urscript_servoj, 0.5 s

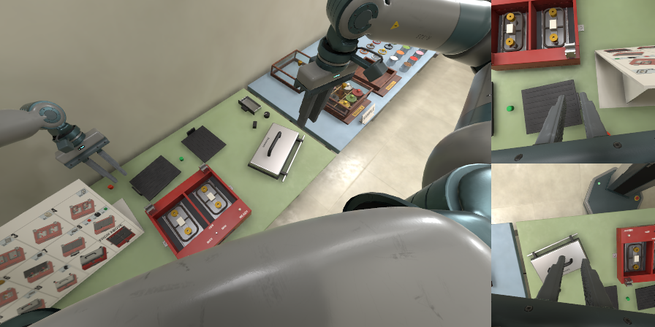R joints 85 64 -73 139 -82 100 64, 407 -299 380, 0 0 -100, -19 98 0, 30. L joints 84 51 -109 91 107 -73 -116, 538 317 167, -30 -20 -93, -49 87 -2, 26. Torso joints 933. Base. Camera 118 -21 780, 46 -16 -87, -32 -95 0
servoj([1.4783, 1.1202, -1.2729, 2.4213, -1.4365, 1.7375, 1.1176]) # right
rq_move(194) # right
servoj([1.4618, 0.8848, -1.8946, 1.5938, 1.8588, -1.2811, -2.0224]) # left
rq_move(202) # left
set_torso([0.933])
set_base([0.000, 0.000, 0.0000])

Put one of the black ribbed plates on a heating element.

servoj([1.4790, 1.1203, -1.2725, 2.4215, -1.4348, 1.7380, 1.1182]) # right
servoj([1.3487, 0.8246, -1.9067, 1.4497, 1.8478, -1.2076, -2.0693]) # left
set_base([0.000, 0.000, -0.0004])
